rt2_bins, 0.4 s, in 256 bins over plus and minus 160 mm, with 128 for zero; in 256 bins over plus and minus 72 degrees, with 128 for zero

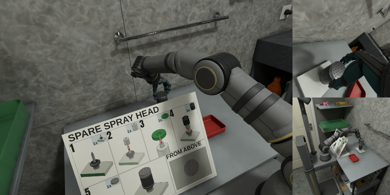R 634 41 129, 0 0 -100, 32 -95 0, 63, tips 13 1 105, 17 77 106, 3 77 106. Base. Camera 9 337 575, 79 -28 -55, -39 -91 -10

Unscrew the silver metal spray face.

0 127 128 127 128 128 128 110 128 136 128 128 124 128 128 122 128 128 128 128
